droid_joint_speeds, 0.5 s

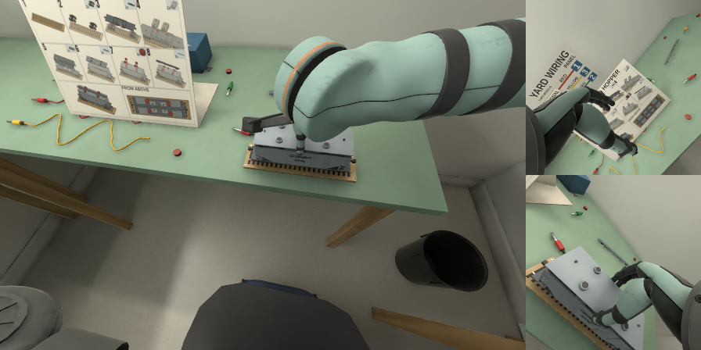R joints 115 42 -77 118 102 -115 140, 491 5 901, 2 -3 -100, 100 -1 2, 61, tips 13 3 105, 18 76 105, 3 77 106. L joints 54 107 11 93 145 -120 56, 455 434 1147, 0 -1 -100, -100 10 0, 72, tips 13 3 104, 17 -82 105, 3 -82 105. Torso joints 118. Base. Camera 228 18 1200, 47 14 -87, 18 -98 -6

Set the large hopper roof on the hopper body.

[-0.02, -0.01, -0.02, 0.01, -0.04, 0.01, 0.01, 0.43, 0.000, 0.000, 0.000, 0.000, 0.000, 0.000, 0.000, 0.000, 0.000, 0.00, 0.00, 0.00, 0.00, 0.00, 0.00, 0.00, 0.10, 0.000, 0.000, 0.000, 0.000, 0.000, 0.000, 0.000, 0.000, 0.000, 0.000, 0.000, 0.000, 0.000]
